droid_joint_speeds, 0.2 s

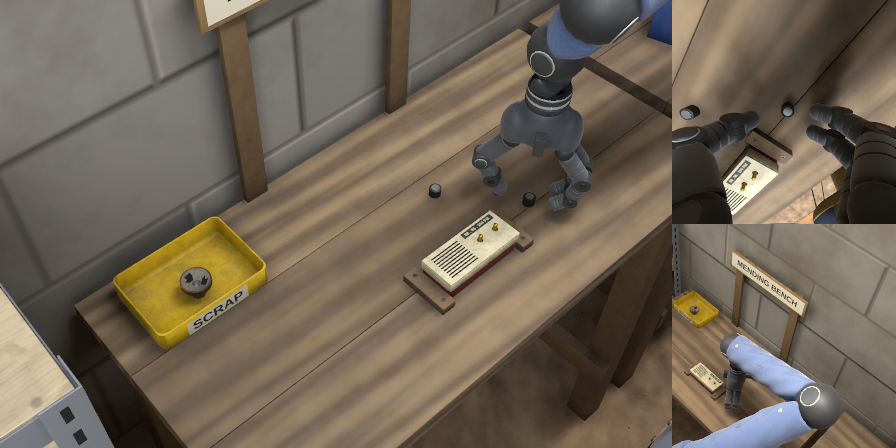R joints 136 31 -120 133 -61 25 -29, 543 -111 883, 0 0 -100, -80 -60 0, 61, tips 0 -42 169, 15 41 171, -15 41 170. Torso joints 460. Base. Camera 43 625 1820, 52 -39 -76, -63 -78 -3

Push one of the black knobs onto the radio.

[-0.13, 0.00, -0.04, 0.04, 0.02, -0.17, 0.02, 0.73, 0.000, 0.062, -0.053, 0.000, -0.061, -0.050, 0.000, -0.060, -0.051, 0.000, 0.000, 0.000, 0.00]
